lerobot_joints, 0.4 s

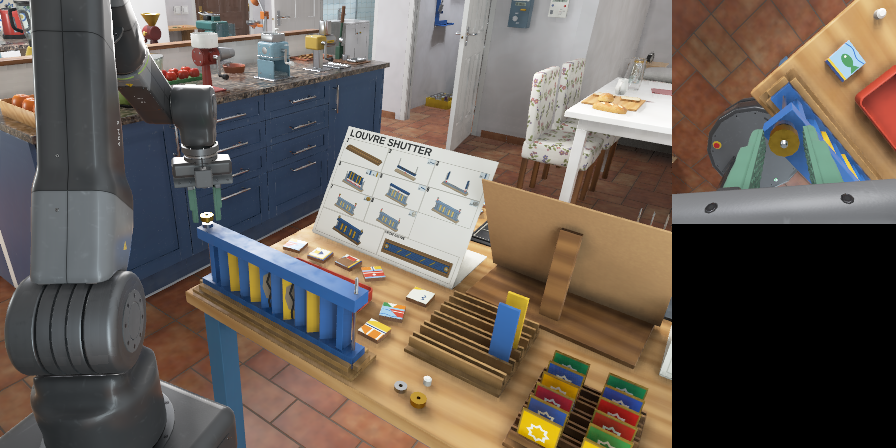R joints -28 32 93 0 55 167, 488 157 981, 0 0 -100, 66 -75 0, 34. Torso joints 479. Base. Camera -245 -451 1429, 82 35 -45, 41 -91 3
{"j1.pos": -28.2, "j2.pos": 31.7, "j3.pos": 93.1, "j4.pos": 0.3, "j5.pos": 55.2, "j6.pos": 166.7, "grip.pos": 31, "t1.pos": 479.0, "forward.pos": 0.0, "left.pos": 0.0, "turn_left.pos": 0.0}

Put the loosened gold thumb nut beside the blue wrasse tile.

{"j1.pos": -28.2, "j2.pos": 31.8, "j3.pos": 93.0, "j4.pos": 0.3, "j5.pos": 55.4, "j6.pos": 167.4, "grip.pos": 0, "t1.pos": 479.0, "forward.pos": 0.0, "left.pos": 0.0, "turn_left.pos": 0.0}
